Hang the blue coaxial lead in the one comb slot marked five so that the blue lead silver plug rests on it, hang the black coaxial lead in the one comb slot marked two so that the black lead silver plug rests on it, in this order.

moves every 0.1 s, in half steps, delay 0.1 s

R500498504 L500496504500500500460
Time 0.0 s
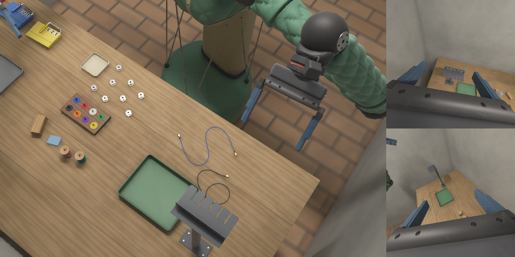C565 R375707405553544427418505443110e343773533 L533685335455552427417505555110e630756397

R500498504 L493508514500502498460
L484528527498502496460
L476550539497508490500
L467564548497518480460
L467564548498524474460
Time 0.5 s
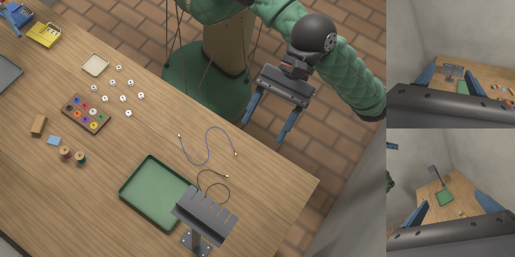C565 R374707405553544427418505443110e343773533 L529693340454553429420510559060e629762397

L471558546498526472474
L476550541498526472500
L476550539498526470500
L474550539500526470500
L474550541500528472500
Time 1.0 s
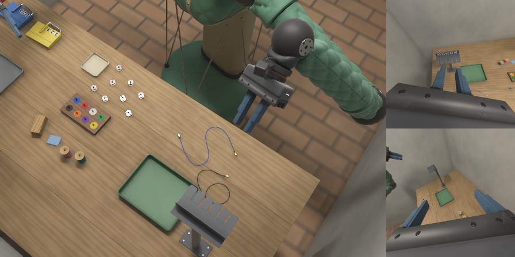C565 R375707405553544427418505443110e343773533 L522709351454564438441531575024e628768397

L476552541500528472500
L476554539502528472500
L474556539502528472500
L474554541502528472500
L473556543502528472500
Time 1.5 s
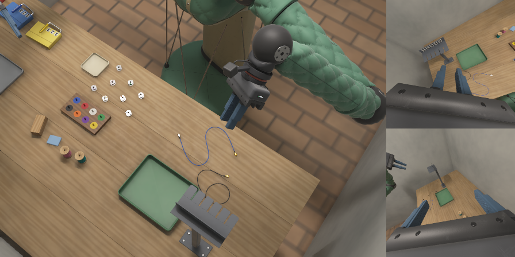C565 R374707405553544428418505443110e343773533 L515724360458575449471542586024e629768398

L473558543504530474500e512474505
L473560543504530474500e508472502
L474558541504530474500
L471562542504530474500
L472562540505530476500
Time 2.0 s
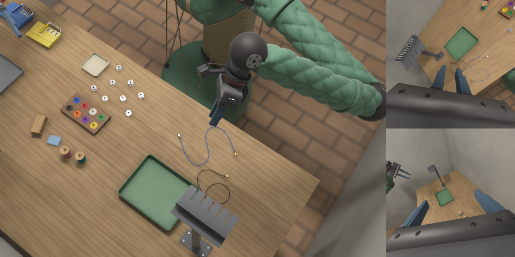C565 R374707405553544427418505443110e343773533 L507741370466586462506543590024e630763398

L473564543505532476500
L473566543505532476500
L473566543505532478500
L473570543507534478500
L471572542507534480500
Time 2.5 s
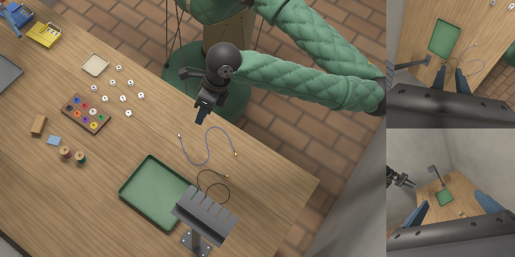C565 R375707405553544427418505443110e343773533 L499761382477594476544532584024e631750397

L472572540505532480500
L474574541505534482500
R500496504 L474574541507536482500e465394484
L476578539507536484500e453396481
L474582539505536486500e439398476
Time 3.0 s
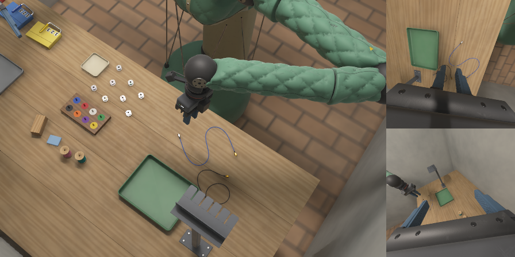C565 R374707405553544427418505443110e343773533 L492780391487598486570519569024e627730395

L476582537505536488500
L476584535505538488500
L478586531503538490500
L478592529502538492500
L483588523502530496500e416482465
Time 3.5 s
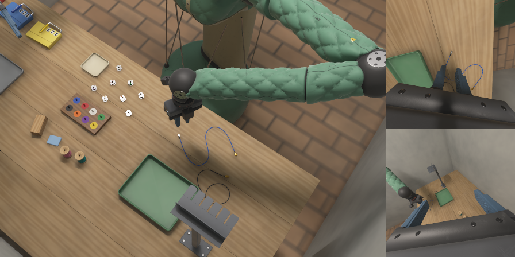C565 R374707405553544427418505443110e343773533 L486804399495600492591508541024e609708388

L487584517502522498500e428500466
L493570514500514500500
L498550508500506500500
L500528504500502500500
L500512502
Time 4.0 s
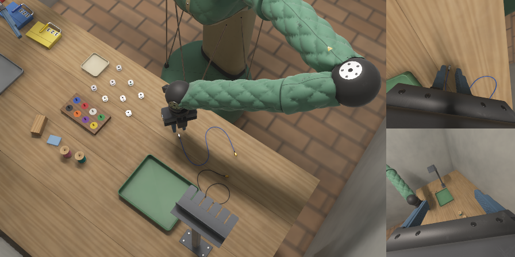C565 R375707405553544428418505443110e343773533 L483824402496600494596505527024e593706381

hold
hold
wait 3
L502494504
hold
hold
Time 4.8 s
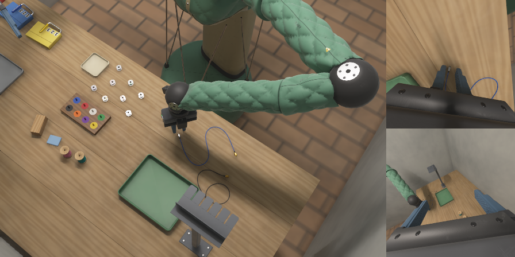C565 R374707405553544428418505443110e343773533 L483824402496600494596505527024e593707381

L500496504500500500493
L500498502
L500500500
L500504500
L500506500500498502500
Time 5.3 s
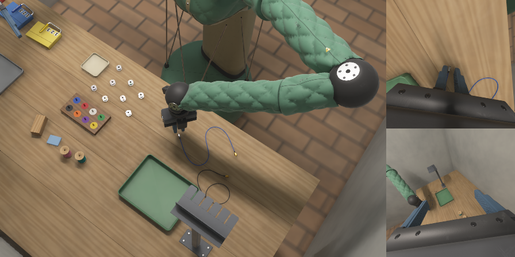C565 R374707405553544427418505443110e343773533 L483825402496600494596505527017e592707381

L500508498500496502500
L502508498
L500508500500498500500
L500508500
L500508500500498502500
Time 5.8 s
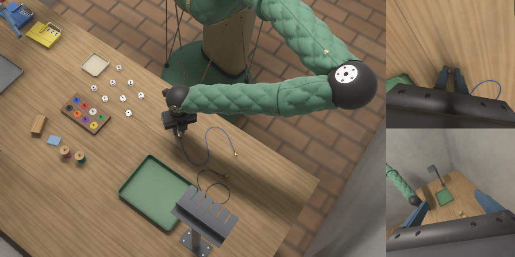C565 R375707405553544427418505443110e343773533 L483827401495600494595506529017e592708380

L500508502
L500508502
L500508502
L500508502
L502508502
